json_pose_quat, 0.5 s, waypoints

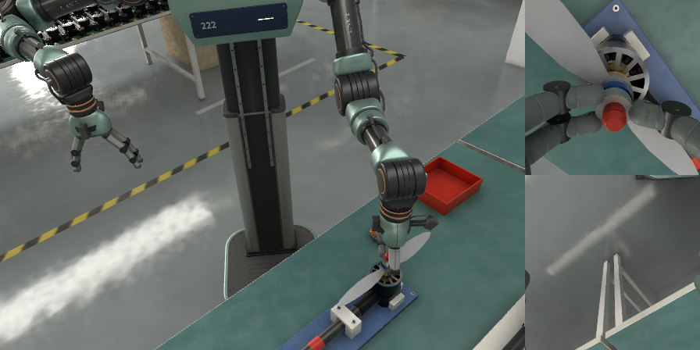R 321 -352 294, 0 0 -100, 0 100 0, 126, tips 0 -75 146, 12 74 147, -12 74 147. L 560 271 132, -1 0 -100, 99 -14 -1, 17, tips 0 20 130, 12 -13 131, -12 -15 131. Base. Camera 1121 46 868, -77 -3 -64, 4 99 -10
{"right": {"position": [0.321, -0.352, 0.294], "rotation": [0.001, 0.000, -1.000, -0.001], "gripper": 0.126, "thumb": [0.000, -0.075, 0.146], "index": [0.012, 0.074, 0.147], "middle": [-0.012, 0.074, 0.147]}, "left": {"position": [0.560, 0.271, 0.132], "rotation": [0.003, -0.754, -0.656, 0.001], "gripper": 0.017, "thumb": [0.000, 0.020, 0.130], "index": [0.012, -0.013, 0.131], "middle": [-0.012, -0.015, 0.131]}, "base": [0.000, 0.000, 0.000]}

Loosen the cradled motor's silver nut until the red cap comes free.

{"right": {"position": [0.322, -0.352, 0.294], "rotation": [0.001, 0.000, -1.000, 0.000]}, "left": {"position": [0.561, 0.270, 0.131], "rotation": [0.003, -0.841, -0.541, -0.001], "gripper": 0.033, "thumb": [0.000, 0.025, 0.130], "index": [0.012, -0.025, 0.131], "middle": [-0.012, -0.023, 0.131]}}
